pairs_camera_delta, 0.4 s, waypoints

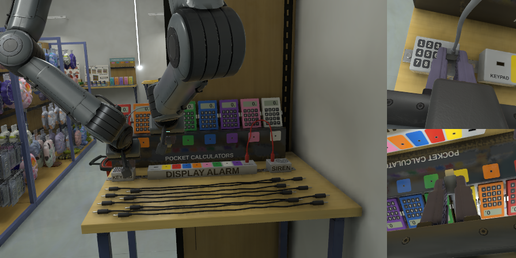R -77 29 989, -3 42 91, -100 5 -5, 16. L -209 108 1044, -2 47 88, 100 -5 5, 16. Base. Camera 1185, -4 -98 -22

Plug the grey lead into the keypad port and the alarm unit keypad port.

R: position x=+0 y=+0 z=-1 grip=-15 | L: position x=+0 y=+10 z=+0 rotation rx=-1.4 ry=+0.3 rz=+0.3 grip=-16 | base forward=+0 left=+0 turn_left=+0.0
